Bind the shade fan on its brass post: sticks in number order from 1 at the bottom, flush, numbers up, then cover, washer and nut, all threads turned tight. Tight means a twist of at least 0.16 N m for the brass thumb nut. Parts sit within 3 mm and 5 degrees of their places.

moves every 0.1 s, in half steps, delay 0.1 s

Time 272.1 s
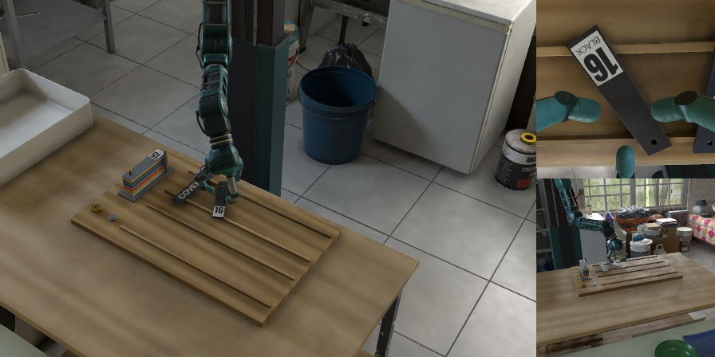C540 R478820620500600500458500591051t500467638i530517638m470517638e469759702

R500398500500488500500
R500400500502472499500
R499432498502444499500
R499470498503416501500
R499494498502402499500
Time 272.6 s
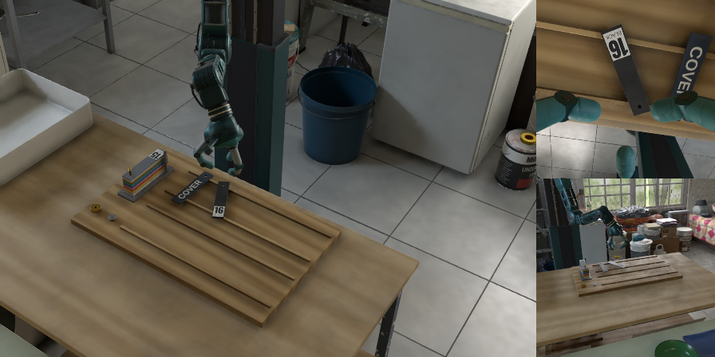C540 R478801620499600500428500570051t500466638i530517638m471517638e468757697

R499496496498400501500
R499488498484404501500
R501478502467408503500
R499470504456414507500
R498468505450418513500
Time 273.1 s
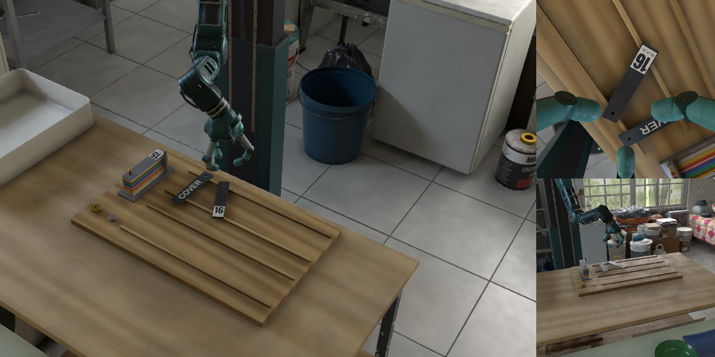C540 R478797620501598480400500493051t500466638i530517638m471517638e466756694

R499470504447420523500
R499472503445424530500
R501474502443426537500
R501476502445430542500
R501480502450432551500
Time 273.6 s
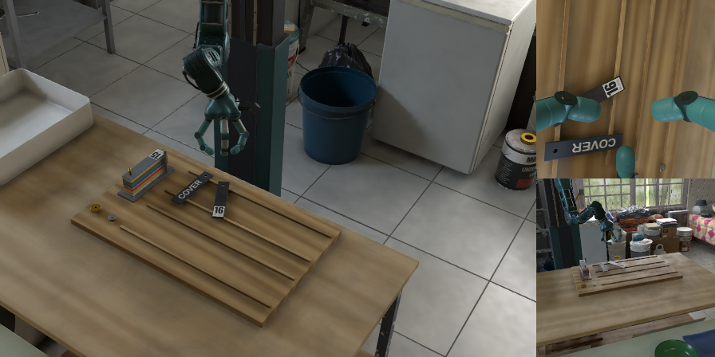C540 R478789619505578437430457442051t500466638i530517638m471517638e467760707

R500482500457434559500
R500488500468434566500
R502494499479436573500
R501498497488436576500
R501498497495438576500
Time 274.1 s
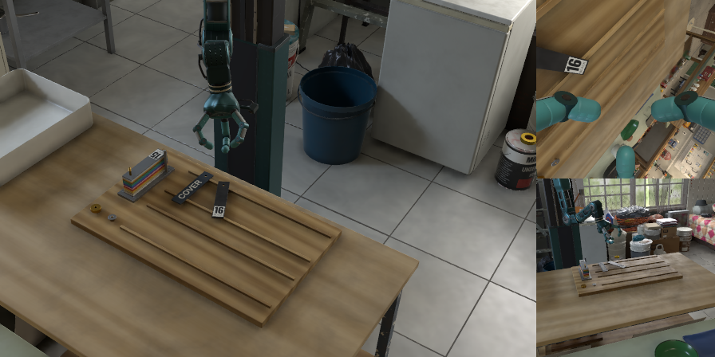C540 R478786619507562422506422438051t500466638i530517638m471517638e470761714

R499502498505436575500
R501508497515436573500
R501516496532436567500
R500524494548438558500
R501532491558438550500
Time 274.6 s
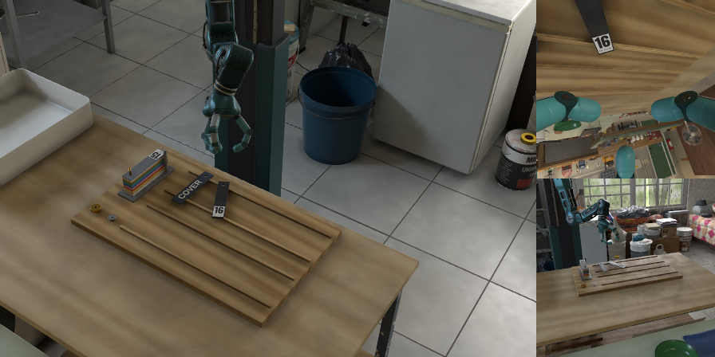C540 R478789619506580440578459453051t500466638i530517638m471517638e474759705

R501542491561436542500
R502564493560436532500
R501584496557442523500
R499598498544462512500
R499596498532482506500
